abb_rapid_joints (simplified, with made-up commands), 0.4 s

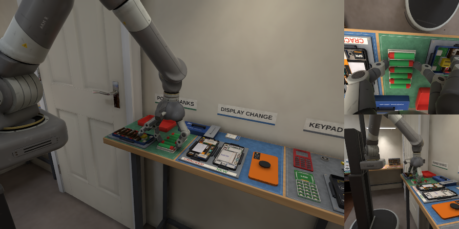R joints 61 31 31 114 -34 49 -129, 459 -271 30, 0 3 -100, -16 99 3, 63, tips 0 -45 176, 30 121 159, 0 42 178, -30 123 159. Torso joints 760. Base. Camera -101 -705 406, 75 56 -35, 61 -79 2
MoveAbsJ [61.3,31.3,31.5,114.2,-34.4,48.6,-128.7], v10, fine, tool0;
g_MoveTo 62.9;
Set_thumb [0.0,-44.6,175.6];
Set_index [30.3,121.3,159.3];
Set_middle [0.0,41.6,177.8];
Set_ring [-30.3,122.9,158.5];
Set_torso [760.3];
Set_base [0.0,0.0,0.0];

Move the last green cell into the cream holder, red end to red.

MoveAbsJ [62.0,30.0,32.3,114.1,-33.7,50.2,-130.0], v40, fine, tool0;
g_MoveTo 75.2;
Set_thumb [0.0,-50.5,175.5];
Set_index [30.3,123.0,158.4];
Set_middle [0.0,47.9,177.8];
Set_ring [-30.3,124.2,157.2];
